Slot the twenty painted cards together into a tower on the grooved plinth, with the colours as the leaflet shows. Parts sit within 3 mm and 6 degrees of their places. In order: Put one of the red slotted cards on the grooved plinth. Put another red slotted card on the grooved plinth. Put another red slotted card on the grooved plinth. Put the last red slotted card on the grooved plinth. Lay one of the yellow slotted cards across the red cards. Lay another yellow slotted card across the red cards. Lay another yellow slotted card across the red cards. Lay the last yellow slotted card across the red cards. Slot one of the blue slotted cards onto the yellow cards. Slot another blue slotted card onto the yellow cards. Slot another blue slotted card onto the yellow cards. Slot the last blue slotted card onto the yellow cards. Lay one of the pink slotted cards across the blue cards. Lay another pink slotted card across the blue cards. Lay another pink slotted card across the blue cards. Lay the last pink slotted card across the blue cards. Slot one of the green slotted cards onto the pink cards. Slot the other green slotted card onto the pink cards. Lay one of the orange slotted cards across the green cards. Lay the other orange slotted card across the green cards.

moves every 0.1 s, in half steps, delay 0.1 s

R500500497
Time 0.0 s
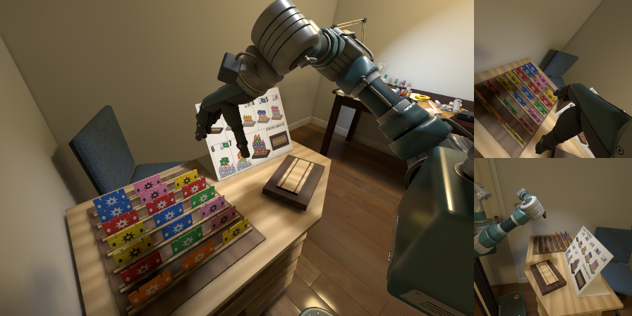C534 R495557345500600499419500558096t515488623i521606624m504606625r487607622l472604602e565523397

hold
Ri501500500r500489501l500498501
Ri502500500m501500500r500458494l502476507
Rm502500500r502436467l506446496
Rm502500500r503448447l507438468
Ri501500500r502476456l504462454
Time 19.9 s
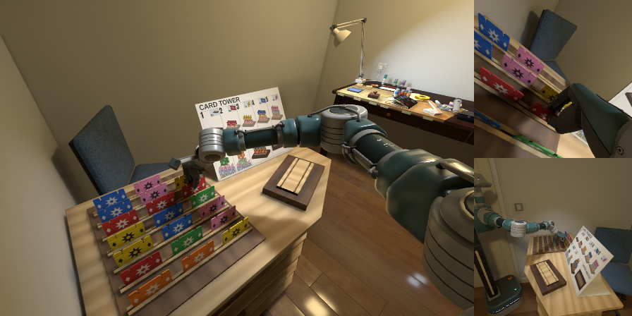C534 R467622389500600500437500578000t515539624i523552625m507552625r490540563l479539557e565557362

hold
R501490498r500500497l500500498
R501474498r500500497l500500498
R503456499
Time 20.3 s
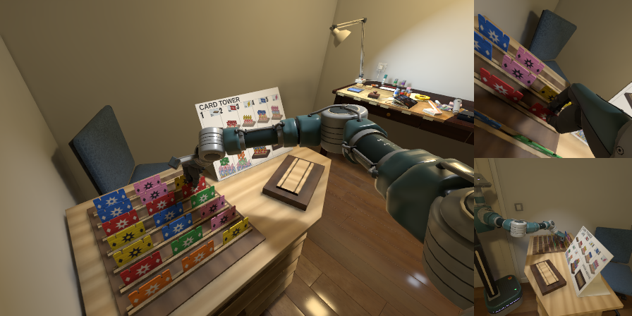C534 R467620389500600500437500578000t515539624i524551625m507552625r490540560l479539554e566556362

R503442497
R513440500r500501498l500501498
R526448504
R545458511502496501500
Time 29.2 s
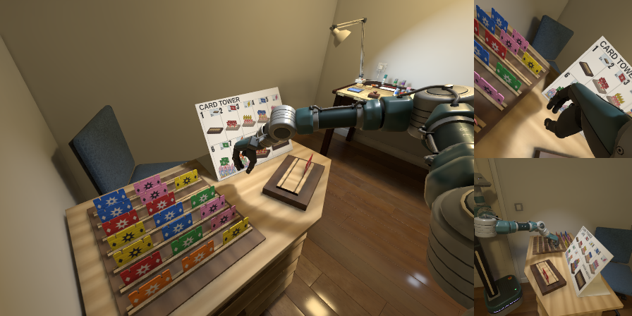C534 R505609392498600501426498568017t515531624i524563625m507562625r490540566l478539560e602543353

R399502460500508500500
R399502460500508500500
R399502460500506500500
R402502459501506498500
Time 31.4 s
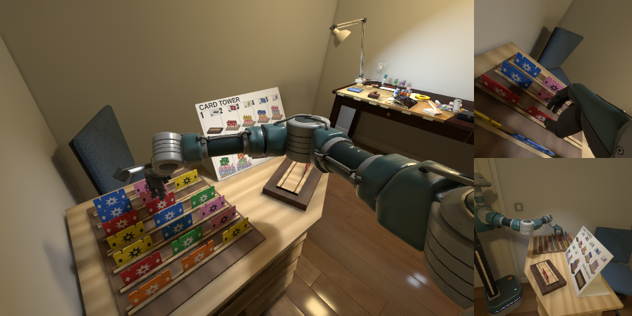C534 R445617369500600500437500578014t515532624i524561626m507560625r490540566l478539560e544563359

R501522496t500504500i500494500m500495500
R501514496t500504500i500495500m500495500
R501506498i500494500m500495500
R503504499t499504500i500495500m500495500
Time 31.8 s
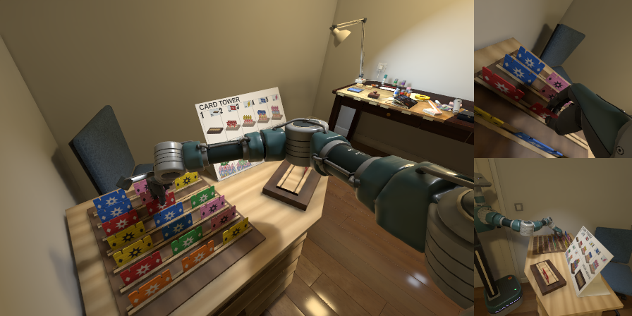C534 R445621369500600500437500578004t516536624i524555626m507555626r490540566l478539560e544564358

Rt499504500
Rt500503499i499498499m499498499
Rt501508497i498496497m499496497r500500498l501501498
Rt501512495i498494497m499494496r500500497
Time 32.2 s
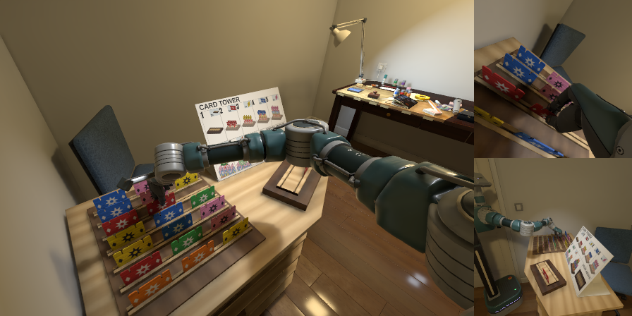C534 R445622369500600500437500578000t515538625i524552626m506552626r490540566l478539560e544564358

Rl501501497
Rt501512496i498493498r500500497
R501494496r500500497l501500498
R501482498l500500498
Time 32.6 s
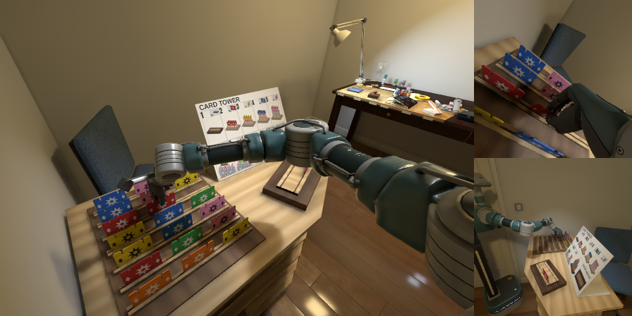C534 R445622369500600500437500578000t515539624i524552625m506551625r490540563l479540557e544564358

R501464498r500500497l500500498
R501446496
R507440498r500501497l500501498
R518444502502500501500
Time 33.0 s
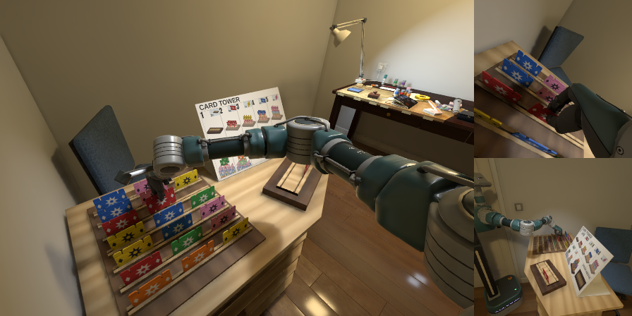C534 R446614369500600500437500578000t515539624i523551626m506551625r490540559l479540554e545561359

R534452505502498501500
R557462513501496498500r500501498l500501498
R575470516503494499500
R591482518503492499500
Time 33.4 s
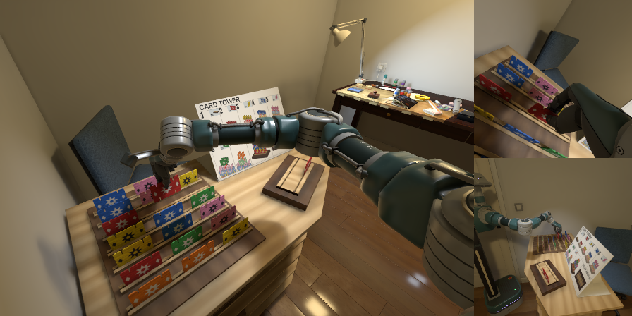C534 R453605371500600501436499577000t515539624i523551626m506551625r490541558l478541553e552558361

R599490518503490499500r500501499
R603496521503492499500
R601498521503492499500
R601500521501490498500
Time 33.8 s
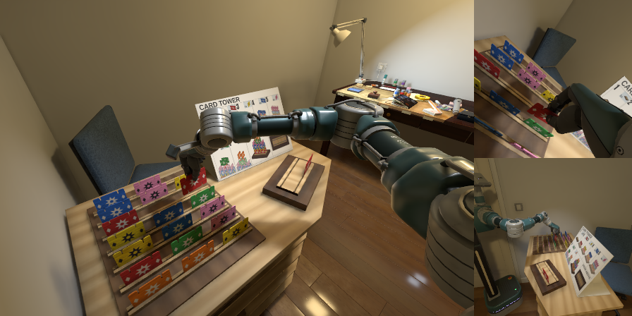C534 R477603377500600504431497572000t515539624i523551626m506551625r490542556l478542551e580551361

R603500521501490498500
R603500521503492499500
R603500519503492499500
R601498521502492501500
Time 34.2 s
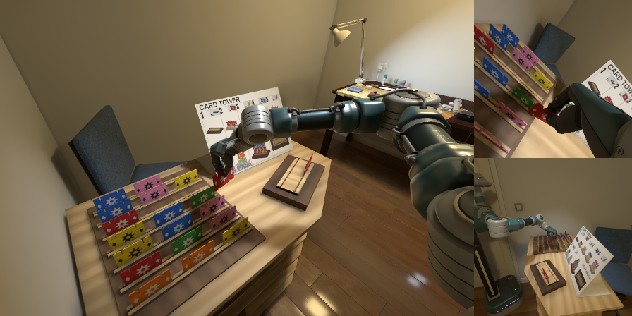C534 R499603382501600506426497567000t515539624i523551626m506551625r490542556l478542551e601542354

R601498521502492501500
R601498521503490499500
R601500521501490498500
R603500521501492498500
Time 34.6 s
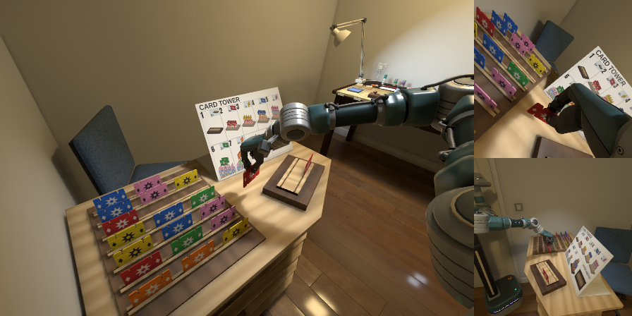C534 R521603387501600508421496562000t515539624i523551626m506551625r490542556l478542551e617531342

R603500521503492499500
R601500521503492499500
R596504521503492499500
R589510519503492499500
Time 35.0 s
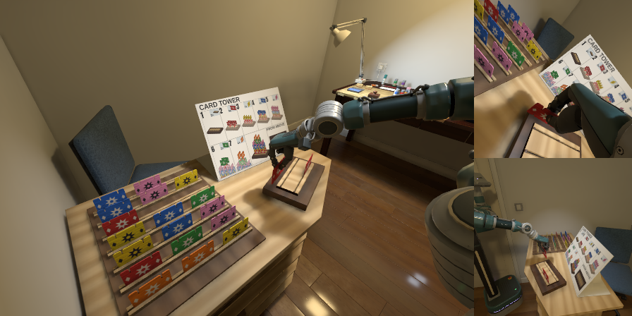C534 R541603392501600510418495557000t515539624i523551626m506551625r490542556l478542551e625525333

R575516516502494501500
R555524512502494501500
R534528507
R515526501
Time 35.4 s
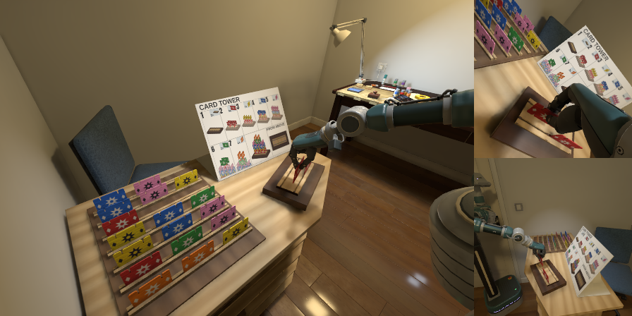C534 R558606396500599511415494553000t515539624i523551626m506551625r490542556l478542551e632527325

R503520499
hold
hold
hold
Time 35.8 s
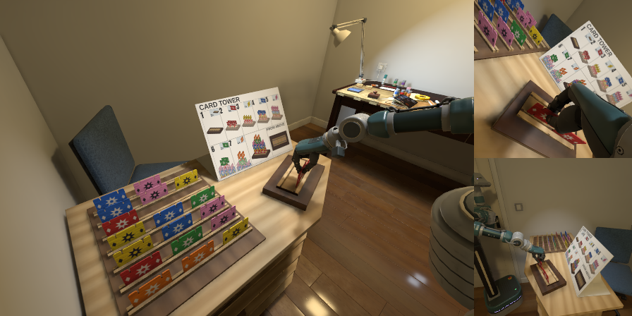C534 R560611397500599511415494553000t515539624i523551626m506551625r490542556l478542551e632529325

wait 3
R497502497
R497504497499500497500
R497506497
R497504497
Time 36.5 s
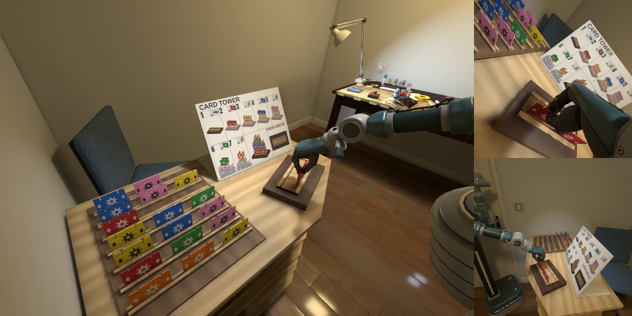C534 R560611396501599511415495553000t515539624i523551626m506551625r490542556l478542551e632529326

R499506497
R499508497
R499510497
R497510497
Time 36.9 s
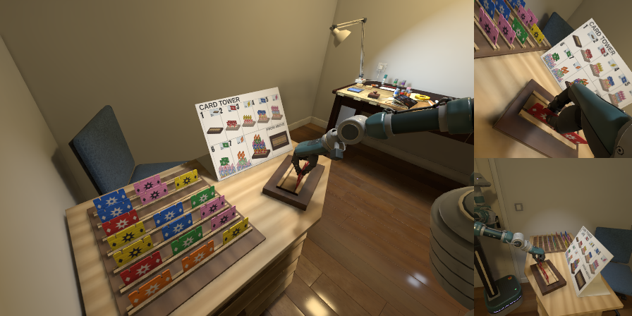C534 R560613396502599511415496553000t515539624i523551626m506551625r490542556l478542551e631529326

R497508497
R497506495
R496502494
R496500494
